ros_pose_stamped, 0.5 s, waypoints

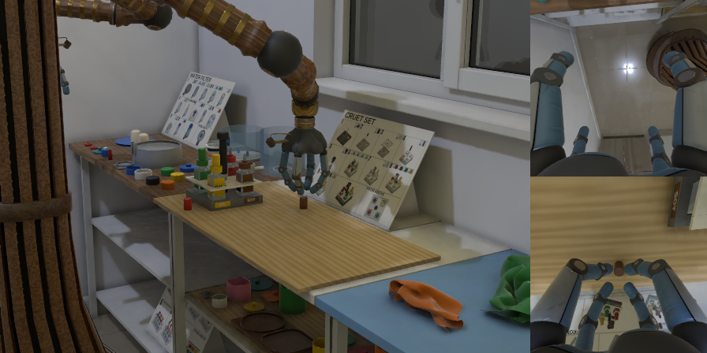R 668 -155 78, 0 0 -100, 77 64 0, 36, tips 0 -28 178, 28 0 178, 0 28 178, -28 0 178. L 111 655 309, 0 0 -100, 66 -75 0, 195, tips 0 110 179, 110 0 179, 0 -110 179, -110 0 179. Base. Camera -548 -2062 698, 48 84 -25, 87 -49 0
right_pose: {position: {x: 0.6679, y: -0.1548, z: 0.0782}, orientation: {x: -0.427, y: -0.904, z: 0.000, w: 0.002}}
right_gripper: {position: 0.0363}
right_thumb: {thumb_x: 0.0000, thumb_y: -0.0278, thumb_z: 0.1785}
right_index: {index_x: 0.0276, index_y: 0.0001, index_z: 0.1782}
right_middle: {middle_x: -0.0003, middle_y: 0.0281, middle_z: 0.1784}
right_ring: {ring_x: -0.0278, ring_y: -0.0003, ring_z: 0.1784}
left_pose: {position: {x: 0.1108, y: 0.6549, z: 0.3094}, orientation: {x: -0.936, y: -0.352, z: 0.000, w: 0.002}}
left_gripper: {position: 0.1954}
left_thumb: {thumb_x: 0.0000, thumb_y: 0.1097, thumb_z: 0.1789}
left_index: {index_x: 0.1097, index_y: 0.0000, index_z: 0.1789}
left_middle: {middle_x: 0.0000, middle_y: -0.1098, middle_z: 0.1788}
left_ring: {ring_x: -0.1098, ring_y: 0.0000, ring_z: 0.1788}
base: {forward: 0.0000, left: 0.0000, turn_left: 0.000}

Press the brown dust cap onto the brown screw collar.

right_pose: {position: {x: 0.6683, y: -0.1545, z: 0.0646}, orientation: {x: -0.426, y: -0.905, z: 0.002, w: -0.001}}
right_gripper: {position: 0.0368}
right_thumb: {thumb_x: 0.0000, thumb_y: -0.0277, thumb_z: 0.1781}
right_index: {index_x: 0.0280, index_y: 0.0000, index_z: 0.1780}
right_middle: {middle_x: -0.0003, middle_y: 0.0285, middle_z: 0.1786}
right_ring: {ring_x: -0.0272, ring_y: -0.0003, ring_z: 0.1778}
left_pose: {position: {x: 0.1108, y: 0.6547, z: 0.3095}, orientation: {x: -0.936, y: -0.352, z: 0.000, w: 0.002}}
